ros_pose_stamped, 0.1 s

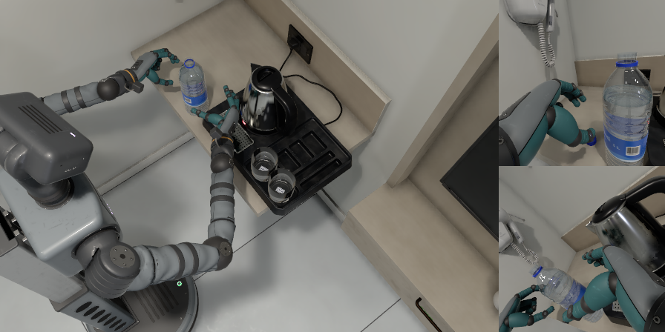R 521 160 986, -3 98 -18, 100 3 0, 96, tips 15 -12 123, 21 106 124, 4 106 125, -13 107 122, -28 104 102. L 494 340 951, 65 -21 -73, -68 -59 -43, 52, tips 15 -14 125, 24 -82 126, 6 -80 125, -10 -40 66, -21 -39 59. Camera 148 -522 2193, 25 34 -91, 80 -60 0
right_pose: {position: {x: 0.5207, y: 0.1599, z: 0.9864}, orientation: {x: -0.533, y: -0.551, z: -0.448, w: 0.460}}
right_gripper: {position: 0.0960}
right_thumb: {thumb_x: 0.0147, thumb_y: -0.0120, thumb_z: 0.1230}
right_index: {index_x: 0.0211, index_y: 0.1057, index_z: 0.1242}
right_middle: {middle_x: 0.0040, middle_y: 0.1063, middle_z: 0.1253}
right_ring: {ring_x: -0.0125, ring_y: 0.1067, ring_z: 0.1216}
right_little: {little_x: -0.0282, little_y: 0.1044, little_z: 0.1022}
left_pose: {position: {x: 0.4937, y: 0.3400, z: 0.9511}, orientation: {x: -0.815, y: 0.449, z: -0.359, w: 0.069}}
left_gripper: {position: 0.0516}
left_thumb: {thumb_x: 0.0152, thumb_y: -0.0141, thumb_z: 0.1246}
left_index: {index_x: 0.0238, index_y: -0.0817, index_z: 0.1256}
left_middle: {middle_x: 0.0059, middle_y: -0.0797, middle_z: 0.1251}
left_ring: {ring_x: -0.0098, ring_y: -0.0402, ring_z: 0.0660}
left_little: {little_x: -0.0215, little_y: -0.0391, little_z: 0.0593}

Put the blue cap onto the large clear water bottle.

right_pose: {position: {x: 0.5206, y: 0.1597, z: 0.9863}, orientation: {x: -0.533, y: -0.551, z: -0.448, w: 0.460}}
right_thumb: {thumb_x: 0.0146, thumb_y: -0.0120, thumb_z: 0.1230}
right_index: {index_x: 0.0211, index_y: 0.1056, index_z: 0.1243}
right_ring: {ring_x: -0.0126, ring_y: 0.1067, ring_z: 0.1216}
left_pose: {position: {x: 0.5044, y: 0.3488, z: 0.9471}, orientation: {x: -0.805, y: 0.509, z: -0.279, w: 0.123}}
left_gripper: {position: 0.0470}
left_thumb: {thumb_x: 0.0152, thumb_y: -0.0159, thumb_z: 0.1245}
left_index: {index_x: 0.0238, index_y: -0.0802, index_z: 0.1256}
left_middle: {middle_x: 0.0060, middle_y: -0.0794, middle_z: 0.1251}
left_ring: {ring_x: -0.0099, ring_y: -0.0408, ring_z: 0.0655}
left_little: {little_x: -0.0211, little_y: -0.0390, little_z: 0.0595}
